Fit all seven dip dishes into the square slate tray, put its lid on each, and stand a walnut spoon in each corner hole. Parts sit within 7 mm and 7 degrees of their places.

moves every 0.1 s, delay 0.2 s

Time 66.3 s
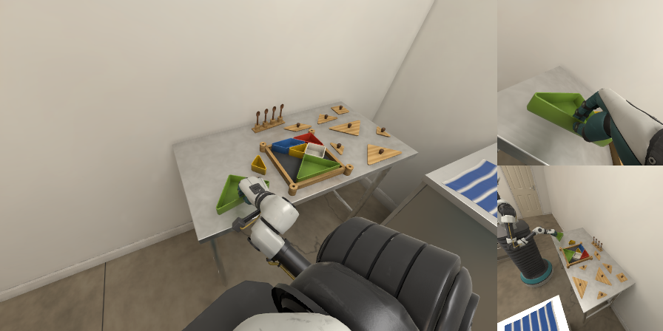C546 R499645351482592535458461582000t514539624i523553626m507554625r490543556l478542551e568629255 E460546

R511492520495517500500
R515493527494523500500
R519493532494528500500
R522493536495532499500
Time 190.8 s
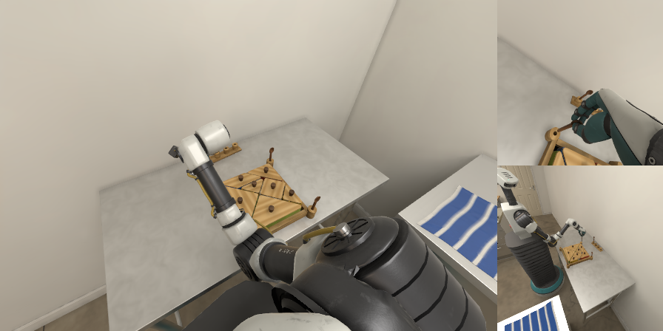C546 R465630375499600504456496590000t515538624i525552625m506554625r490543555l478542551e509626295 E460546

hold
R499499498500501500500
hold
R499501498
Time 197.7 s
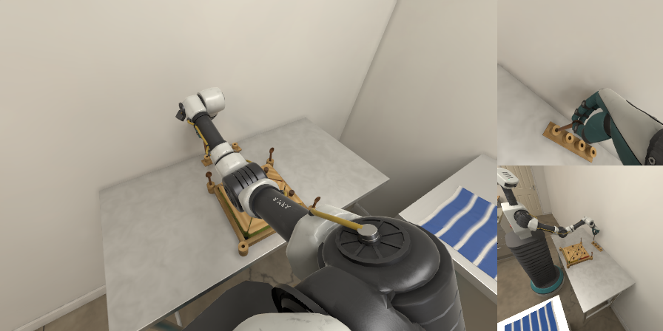C546 R456629415500600501442499582000t515538624i524552625m506554625r490542556l478541551e502598324 E460546

R508493484500499500500
R515491473500498500500
R521490462501498499500
R525491456501498499500
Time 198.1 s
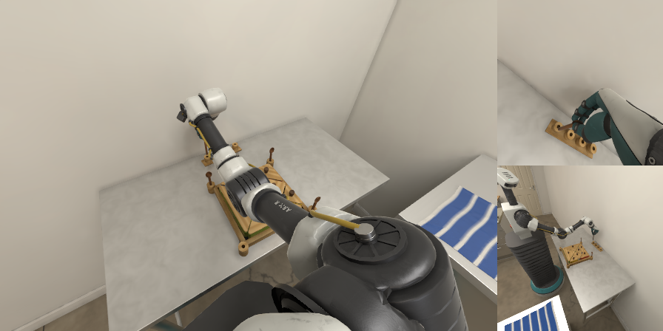C546 R458628411500600501441499581000t515538624i524552625m506554625r490543556l478542551e504601323 E460546

R527493453500497499500
R526495456500497499500
R519497466500498500500
R512499478
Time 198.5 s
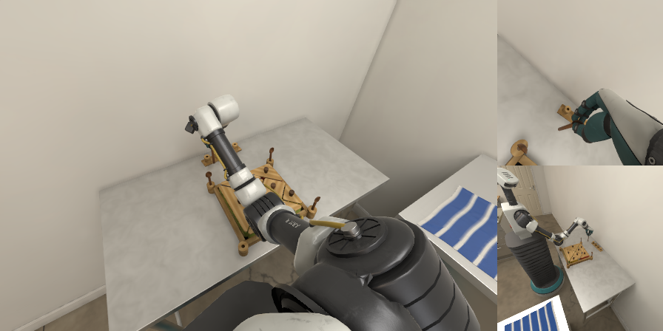C546 R468625394501600502439499579000t515538624i524552625m506554625r490543556l478542550e514615315 E460546

R505499489499499500500
hold
hold
hold
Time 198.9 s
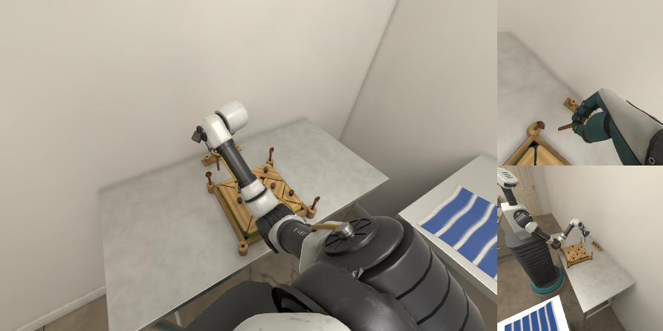C546 R473625386500600502437498578000t515538624i524552625m506554625r490543556l478542550e522621310 E460546

hold
hold
B499501500
B492505499
R500498498 B481513498
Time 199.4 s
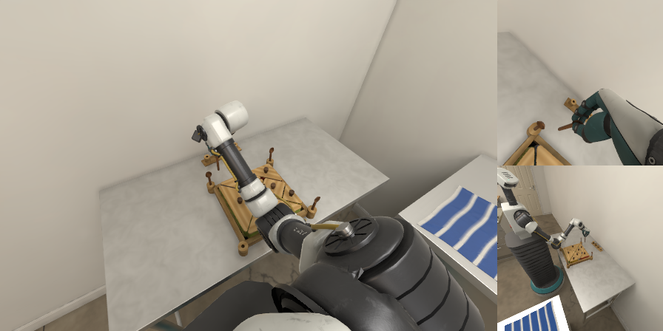C546 R473625386501600502437499578000t515538624i524552625m506554625r490543556l478542550e522621310 E460546

B471520498
B462526497
B457530496
B455532496
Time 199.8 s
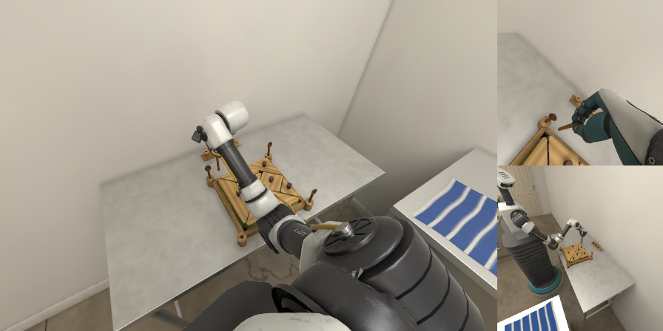C547 R473625384501600502437499578000t515538624i524552625m506554625r490543556l478542550e522621310 E460546

B456530496
B462526496
B469521497
B480514498
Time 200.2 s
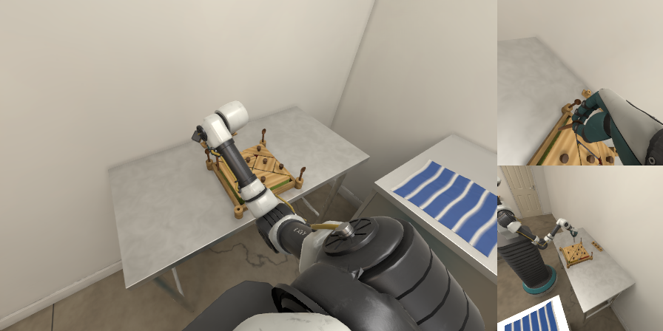C546 R473625387501600502437498578000t515538624i524552625m506554625r490543556l478542550e522621314 E460546

B491507499
hold
hold
hold
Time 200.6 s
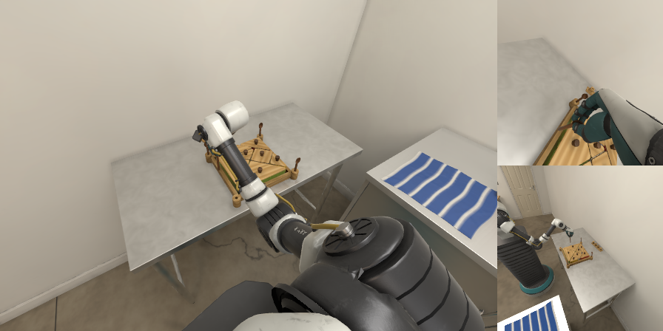C546 R473625387500600502437498578000t515538624i524552625m506554625r490543556l478542550e522621312 E460546

hold
hold
hold
hold
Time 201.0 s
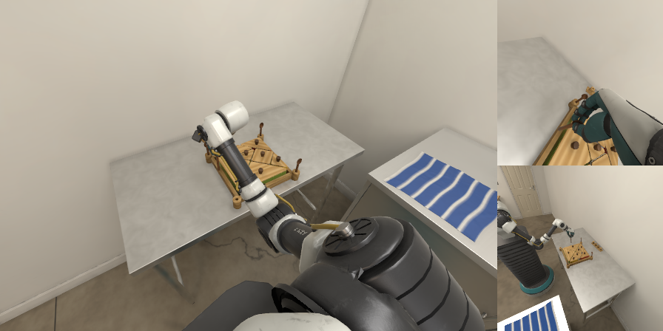C547 R473626386501600502437499578000t515538624i524552625m506554625r490543556l478542550e522621309 E460546

hold
hold
hold
R504498491
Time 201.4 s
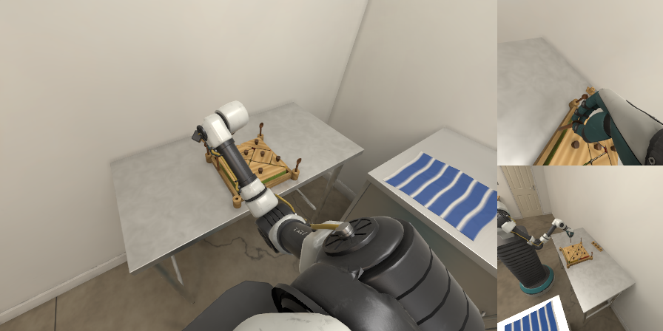C546 R473625386501600502437499578000t515538624i524552625m506554625r490543556l478542550e522621310 E460546

R509498482501499500500
R516499473501498500500
R521500466500498499500
R525503459500497499500
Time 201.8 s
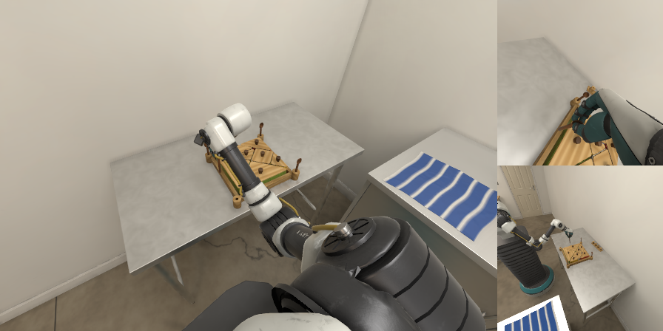C546 R476625382501600503436498577000t515538624i524552625m506554625r490543556l478542550e525622308 E460546

R526506457
R524507460500497500500
R520507466
R514507475500498499500
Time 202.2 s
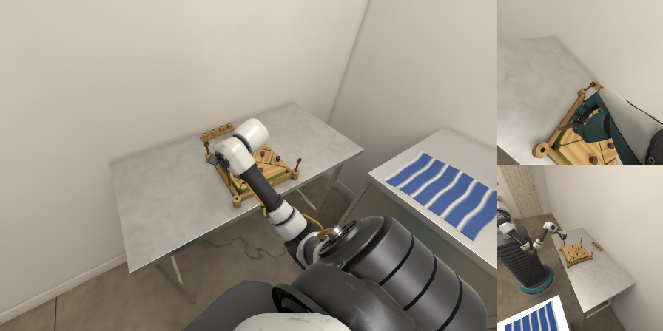C546 R486628366501600504434498575000t515538624i524552625m506554625r490543556l478542550e540628300 E460546

R507506485
R502503493
hold
hold
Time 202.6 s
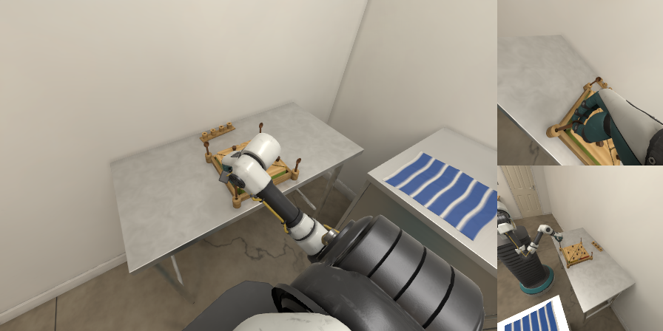C546 R491631357502600504432498573000t515538624i524552625m506554625r490543556l478542550e554628294 E460546

hold
hold
hold
R498499500
hold
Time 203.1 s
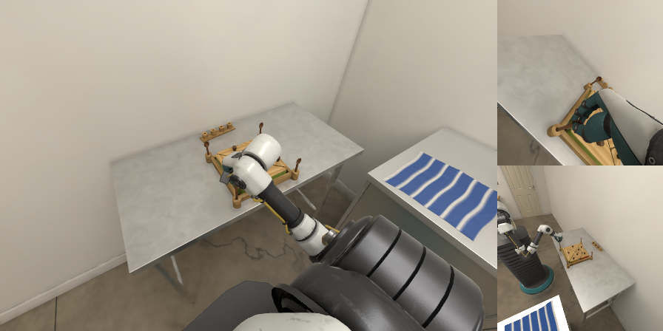C546 R492631357502600504432498573000t515538624i524552625m506554625r490543556l478542550e555628293 E460546

hold
hold
R498500499499500500500
R497502499498500499500
R498503499
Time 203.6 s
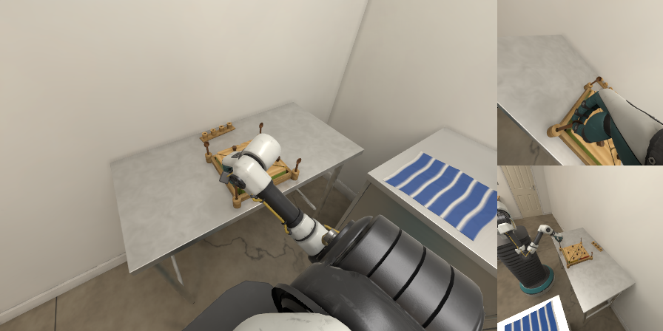C546 R491631357502600504432498573000t515538624i524552625m506554625r490543556l478542550e555628293 E460546

R498502499
R499502499
R499502499
R499501499
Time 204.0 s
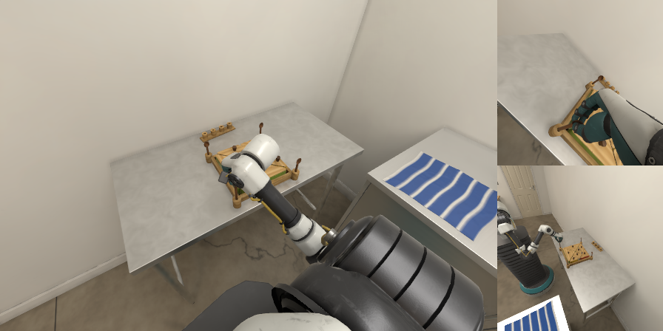C546 R491632357503600502432500573000t515538624i524552625m506554625r490543556l478542550e553629293 E460546

R499500499
hold
hold
hold
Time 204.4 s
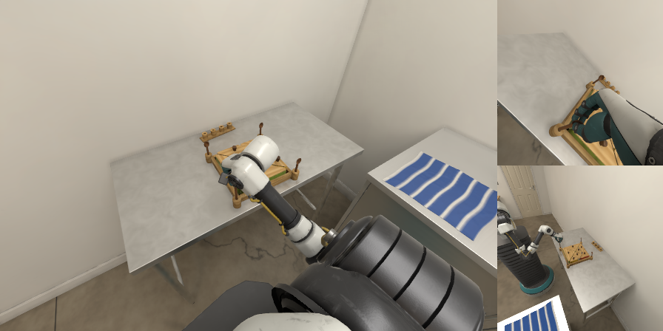C546 R491633357503600502432500573000t515538624i524552625m506554625r490543556l478542550e553629292 E460546

R499504499
R499510499
R499513499
R499512499
R499509499
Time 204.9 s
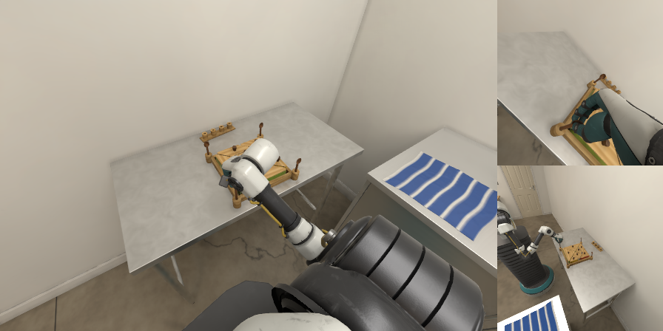C546 R491636357503600502432501573000t515538624i524552625m506554625r490543556l478542550e553630291 E460546

R499507499t501506498i499496499m500497499
Rt500502500i500499500m500499500
R499499499t500499500i500501500m500501500
Rt500497500i500503500m500503500
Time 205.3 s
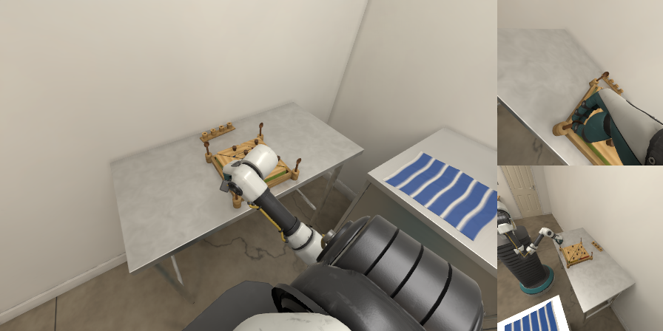C546 R491641357503600502432501573000t515538624i524552625m506554626r490543556l478542550e553631288 E460546

Rt500495499i501507500m500505499
Rt500493500i500510500m500508500r500498504l500498504
R499496500t500496500m500506500l500499503
R499489499i499504500r500498507l501498505
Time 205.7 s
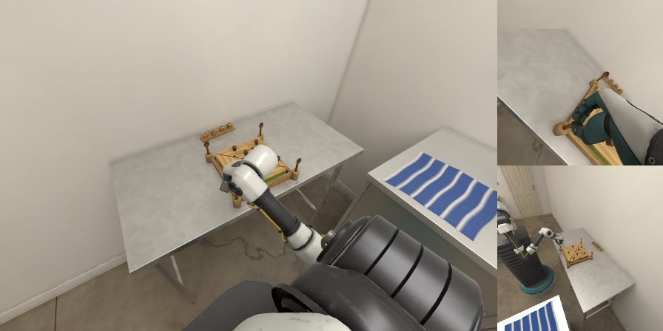C546 R491640357503600502432500573009t515534624i524557625m506558625r490543556l478542551e553631287 E460546

R499480499t500496500i500505500m500505500r500500504l501499502
R499473501t500494500i500507500m500506500r500500504l500500502
R500468505t500494500i500506500r500500502l500500502
R503463515499499500500m500503500r500500502
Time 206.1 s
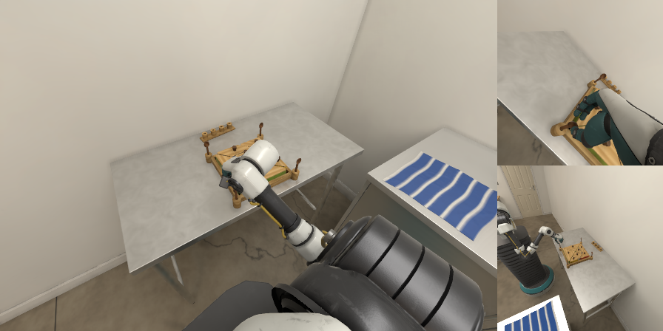C546 R491635357503600502432500573021t515529624i524565625m506565626r490541563l479540556e553630290 E460546

R505461525499498501500r500500502l500500502
R507458533l500500502
R507459536499499502500r500499501
R507461534499498502500
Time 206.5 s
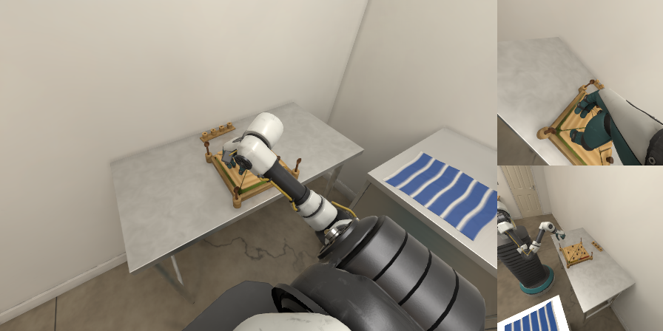C546 R493620365502600501431500572030t515524624i524569625m506569626r490541565l478540558e560620306 E460546

R506467529l501499501
R503476521
R501485513500499500500
R500492506
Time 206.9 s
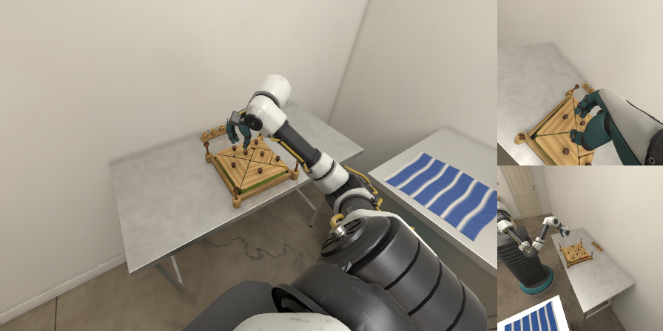C546 R496606378500600500430500571030t515524624i524569625m506569626r490540566l479539560e565604320 E460546

hold
hold
hold
hold
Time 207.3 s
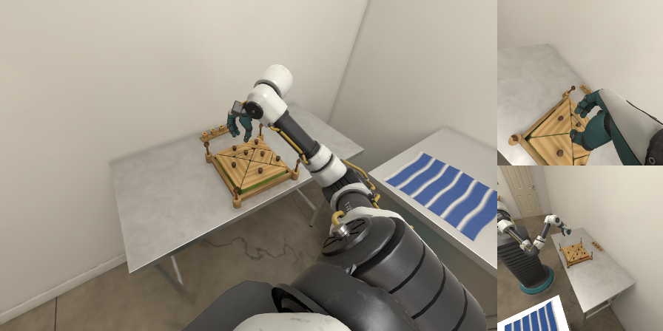C546 R496603381500600500429500570030t515524624i524569625m506569626r490540566l479539560e563602323 E460546

hold
hold
hold
hold
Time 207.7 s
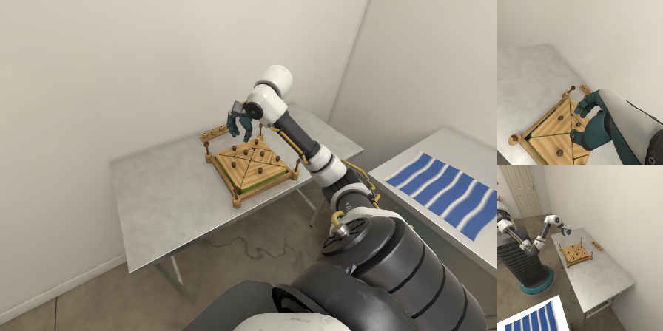C546 R496603381500600500429500570031t515524624i524569625m506569626r490540566l479539560e563602323 E460546

hold
hold
hold
hold
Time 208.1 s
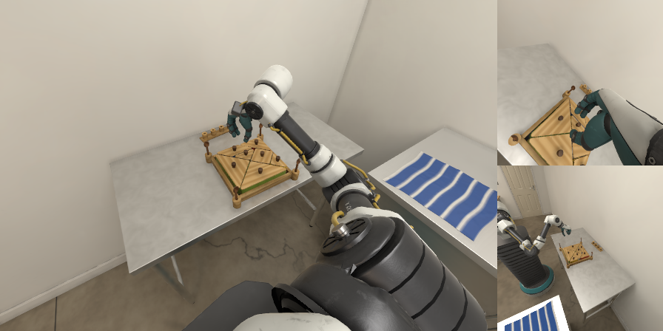C546 R496603381500600500429500570031t515524624i524569625m506569626r490540566l479539560e563602323 E460546

done
